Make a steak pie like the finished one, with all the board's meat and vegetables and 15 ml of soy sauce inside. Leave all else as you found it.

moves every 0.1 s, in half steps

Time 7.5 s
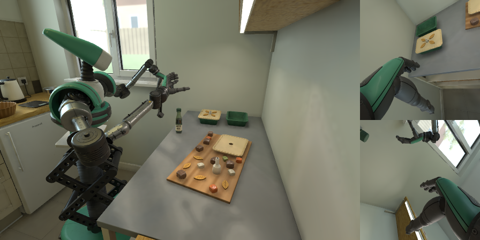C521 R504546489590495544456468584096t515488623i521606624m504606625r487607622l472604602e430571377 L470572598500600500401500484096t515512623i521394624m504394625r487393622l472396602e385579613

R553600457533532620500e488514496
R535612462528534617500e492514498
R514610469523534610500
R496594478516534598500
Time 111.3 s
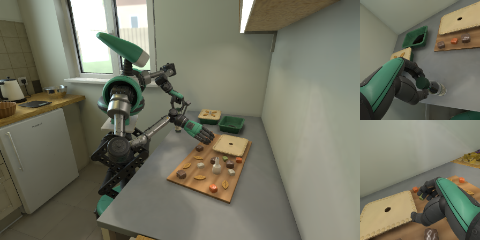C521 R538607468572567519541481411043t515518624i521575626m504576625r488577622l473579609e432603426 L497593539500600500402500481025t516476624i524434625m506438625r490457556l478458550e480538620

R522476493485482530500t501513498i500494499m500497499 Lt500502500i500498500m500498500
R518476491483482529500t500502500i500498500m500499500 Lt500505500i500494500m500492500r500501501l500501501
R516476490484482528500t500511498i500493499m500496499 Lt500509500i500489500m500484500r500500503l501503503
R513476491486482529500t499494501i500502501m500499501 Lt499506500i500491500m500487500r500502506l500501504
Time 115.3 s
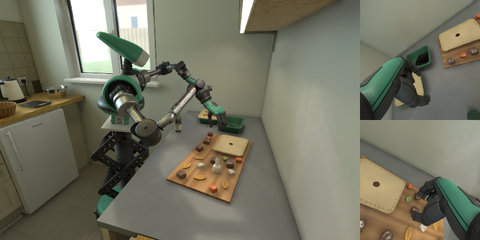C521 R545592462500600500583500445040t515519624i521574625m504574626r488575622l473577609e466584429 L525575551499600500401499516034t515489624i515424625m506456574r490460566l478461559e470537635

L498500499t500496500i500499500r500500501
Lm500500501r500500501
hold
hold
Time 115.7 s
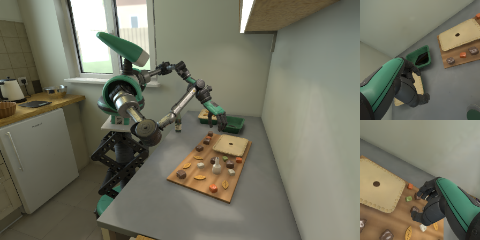C521 R545592462500600500583500445040t515519624i521574625m504574626r488575622l473577609e466584429 L525575551500600500401500516032t515486624i515421625m506457575r490460566l478461559e470537635

B500500497
B500499489
B499498480
B499496471
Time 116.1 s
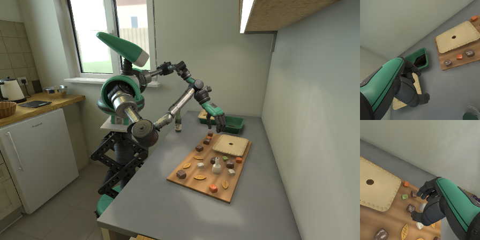C521 R542592456500600500581500441040t515519624i521574625m504574626r488575622l473577609e463584426 L525575546500600500402500520032t515486624i515421625m506456575r490460566l478461559e473537633

B499495462
B498495454
B497495447
B497494441
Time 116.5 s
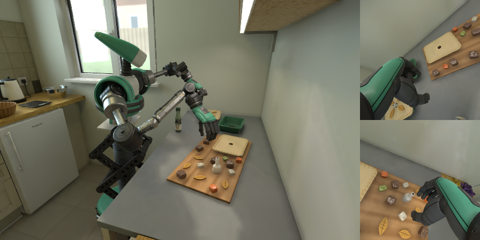C521 R528592434500600500571500430040t515519624i521574625m504574626r488575622l473577609e447584418 L525575526500600500406500534032t515486624i515421625m506456575r490460566l478461559e485537621

B498493435
B498492429
B497492425
B496492422
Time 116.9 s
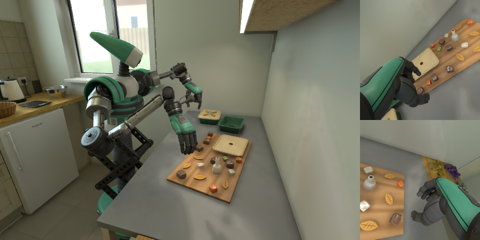C521 R502592407500600500555501416040t515519624i521574625m504574626r488575622l473577609e420584409 L519575497500600500416499554032t515486624i515421625m506456575r490460566l478461559e500537599

B496492420
B497491419
B497491419
B497491420
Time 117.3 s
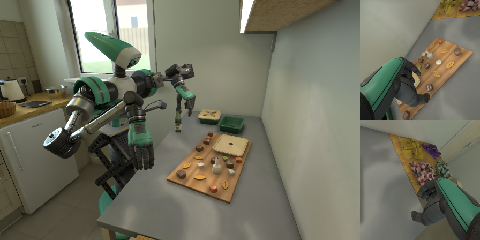C521 R466592384500600500532500405040t515519624i521574625m504574626r488575622l473577609e387584406 L504575467500600500431500573032t515486624i515421625m506456575r490460566l478461559e512537571

B497492422
B497492425
B497492429
B497493434
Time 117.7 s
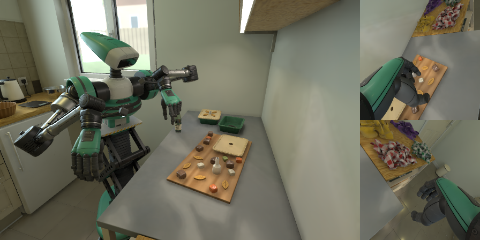C521 R429592371500600500510500401040t515519624i521574625m504574626r488575622l473577609e357584410 L485575444500600500449500586032t515486624i515421625m506456575r490460566l478461559e516537542

B497494440
B498494446
B498495454
B498496462
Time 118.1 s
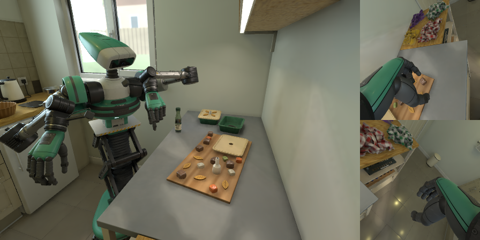C521 R403592367500600500495500400040t515519624i521574625m504574626r488575622l473577609e336584418 L469575431500600501463499593032t515486624i515421625m506456575r490460566l478461559e514537522

B499497470
B500498478
B500499488
hold
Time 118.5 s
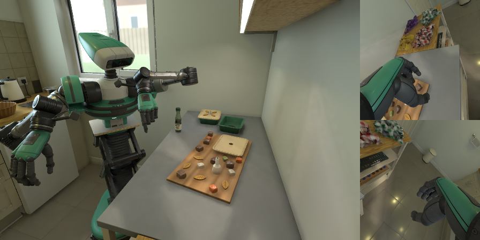C521 R393592367500600500489500401040t515519624i521574625m504574626r488575622l473577609e328584422 L463575426500600501469500595032t515486624i515421625m506456575r490460566l478461559e513537513

hold
hold
hold
hold
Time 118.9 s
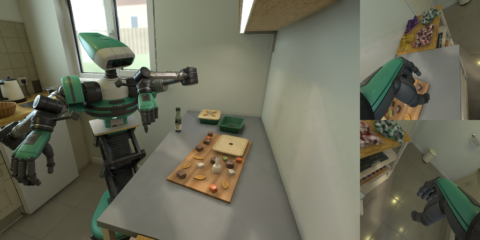C521 R394592367500600500489500401040t515519624i521574625m504574626r488575622l473577609e328584422 L464575427500600500468500595032t515486624i515421625m506456575r490460566l478461559e513537513

L521506504501494498500t500496500i500504500
L547512508502488496500t501492499i501508499m500500499r500500499
L571520511503482495500t500498500i500502500
L585526514504478493500t500495500i500505500
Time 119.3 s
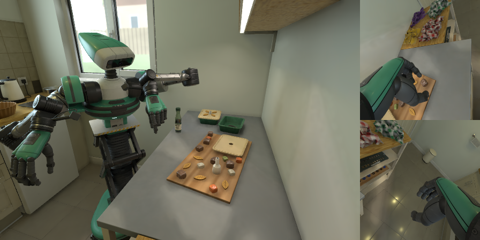C521 R394592367500600500489500401040t515519624i521574625m504574626r488575622l473577609e328584422 L475578428503600502459499591025t515481624i516426625m506456574r490460566l478461559e515538517

L591528515504476493500t499501501i499498501
L594526514506474492500e514506534
L596526515506474492500t500502500i500498500m500500501e510502530
L594526514505476491500
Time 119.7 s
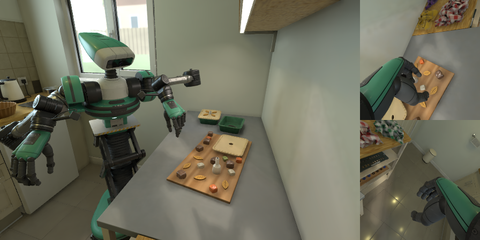C521 R394592367500600500489500401040t515519624i521574625m504574626r488575622l473577609e328584422 L496584432507600507442499582026t515482624i515425626m506457574r490460566l478461559e518540524

L594528514504478493500
L594526514505478494500
L596528515505476494500
L594528514505478494500
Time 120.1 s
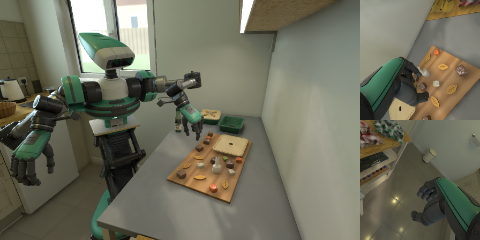C521 R394592367500600500489500401040t515519624i521574625m504574626r488575622l473577609e328584422 L517591435510599512429498570026t515482624i515425625m506457575r490460566l478461559e520544528

L594526514504478493500e504508511
L594526514505478494500e502504505
L596526515505480494500e501504503
L596528515505480494500
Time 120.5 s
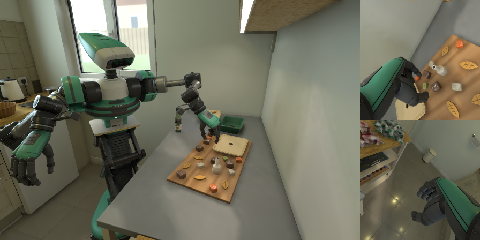C521 R394592367500600500489500401040t515519624i521574625m504574626r488575622l473577609e328584422 L538596438511598518419499558026t515482624i515425625m506457575r490460566l478461559e520546530

L594528514505480494500
L592532513504480496500
L590536512504482496500
L588542513504484496500
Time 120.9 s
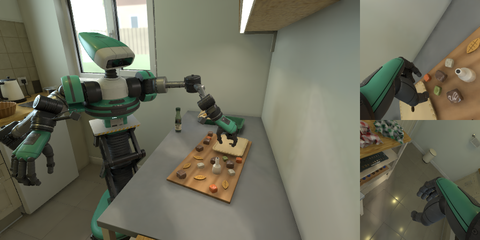C521 R394592367500600500489500401040t515519624i521574625m504574626r488575622l473577609e328584422 L558604442511596524411499545026t515482624i515425625m506457575r490460566l478461559e520549527

L581546512504484496500
L570546508503486495500
L553536507502490496500e494512477
L534526504501494498500e495508484
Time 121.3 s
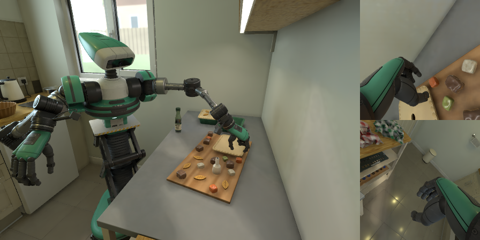C521 R394592367500600500489500401040t515519624i521574625m504574626r488575622l473577609e328584422 L572613444510596527407499537026t515482624i515425625m506457575r490460566l478461559e519553521

L517514502e498504490
hold
hold
hold
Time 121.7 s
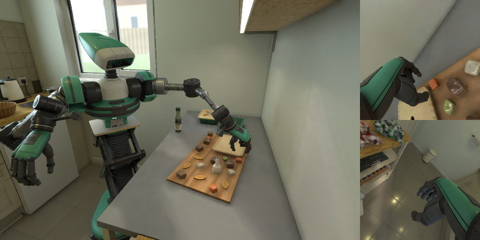C521 R394592367500600500489500401040t515519624i521574625m504574626r488575622l473577609e328584422 L573614444510596527407500536026t515482624i515425625m506457575r490460566l478461559e519554520

L498514499500498500500
L497532496500496500500t500498500i500502500
L497542496500496500500t500495500i500504500m500500499
L497540496t500498500i500502500
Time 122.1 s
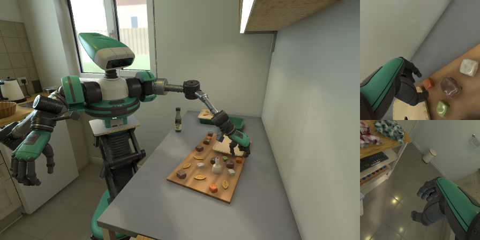C521 R394592367500600500489500401040t515519624i521574625m504574626r488575622l473577609e328584422 L573621444510596528406499534022t515479624i515427625m506457574r490460566l478461559e518556518

L498536499t500495500i500505500
L500528500t500496500i500505500m500500501
L500516500m500500501
Lt500499500
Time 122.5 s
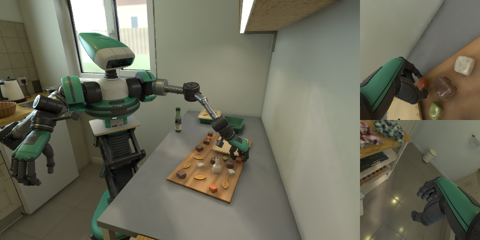C521 R394592367500600500489500401040t515519624i521574625m504574626r488575622l473577609e328584422 L573626443510596528406500534016t515475624i516431626m506457574r490460566l478461559e517559517

Lt500494499i500506499m500500498r500500499l501499499
Lt500496500i500504500m500499500r500500501l501500501
Li500505500r500500501
Lt500498500i500503499m500500501r500500501l500500501
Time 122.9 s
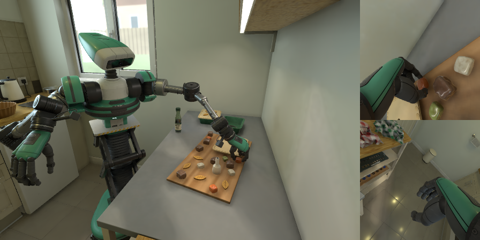C521 R394592367500600500489500401040t515519624i521574625m504574626r488575622l473577609e328584422 L573626443510596528406500534014t515474625i515433626m506456574r490460566l479461560e517559517

Lt501495499i501507498m500500497r500500497l500500498
hold
Lt501492498i501508498l501500497
Lt500492498m500500497r500500497l501500497
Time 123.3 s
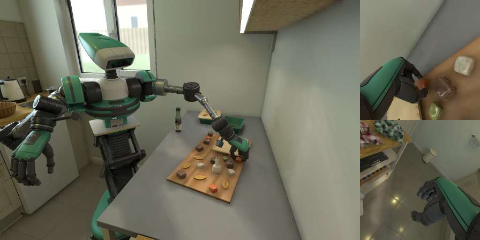C521 R394592367500600500489500401040t515519624i521574625m504574626r488575622l473577609e328584422 L573626443510596528406500534013t515473624i516434625m506456571r490460563l479461557e517559517

Lm500500497r500500497
Lm500500497l500500498
L499494502m500500497r500500497l500499498
L499476502
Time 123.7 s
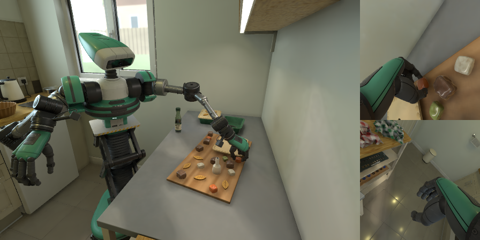C521 R394592367500600500489500401040t515519624i521574625m504574626r488575622l473577609e328584422 L573625444510596528406500534013t515473624i516434625m506456567r490460560l479460554e517559517

L502454505m500500497r500499498l500499498
L506444523
L510448547
L515466573r499499499l500499499e517480576
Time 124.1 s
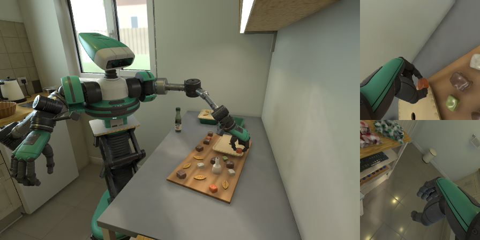C521 R394592367500600500489500401040t515519624i521574625m504574626r488575622l473577609e328584422 L574614450510596527406500534013t515473624i516434625m506456565r491459559l479460553e520555524

L520486593500502500500e516486591
L523498601e510496599
L521500600502502501500e503500596
L521500600502502501500e497504595
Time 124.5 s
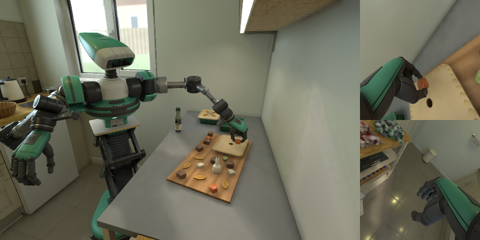C521 R394592367500600500489500401040t515519624i521574625m504574626r488575622l473577609e328584422 L579614472511596528407500536013t515473624i516434625m506456565r490459558l478459552e522553545

L520498602500502500500e491504592
L520500602500502500500
L521498600
L521500600502502501500
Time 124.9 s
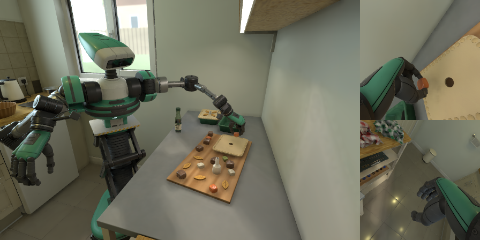C521 R394592367500600500489500401040t515519624i521574625m504574626r488575622l473577609e328584422 L584614495511596527407500537013t515473624i516434625m506456565r490459558l478459552e519555565

L522498599
L521498600500502500500
L520500602
L521498600500502500500
